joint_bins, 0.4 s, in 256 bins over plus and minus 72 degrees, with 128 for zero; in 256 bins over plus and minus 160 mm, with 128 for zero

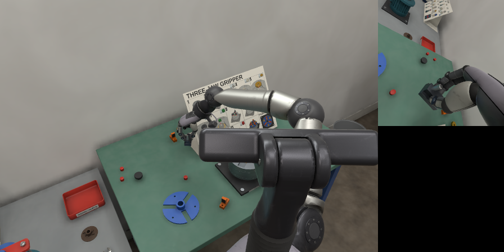R joints 144 49 27 88 -34 -46 -39, 551 -231 1039, 0 1 -100, 73 68 0, 11, tips 12 29 104, 19 52 105, 5 52 105, -8 36 47. Torso joints 753. Base. Camera -49 221 1721, 61 -47 -64, -64 -77 -5

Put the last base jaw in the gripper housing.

128 128 128 128 128 128 128 0 128 128 128 128 128 128 128 128 128 128 128 128 128 114 163 105
